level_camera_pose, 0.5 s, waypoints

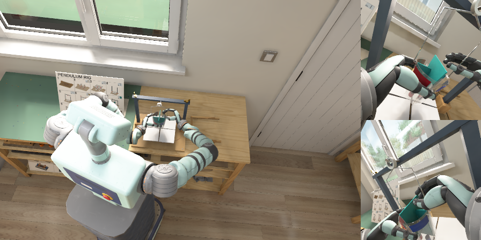R -5 1264 840, -95 25 18, 12 -24 96, 9, tips 13 30 104, 20 52 105, 5 50 105. L -42 1327 837, 93 25 28, 29 0 -96, 72, tips 11 3 105, 19 -83 105, 5 -81 105. Base. Camera 1486, 6 84 54, 100 -7 0
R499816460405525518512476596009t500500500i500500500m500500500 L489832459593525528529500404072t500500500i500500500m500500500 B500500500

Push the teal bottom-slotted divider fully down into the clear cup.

R497819461403523512507479598007t500500501i500497500m500499501 L490832459593525528529500404057t503458498i499526501m500523497
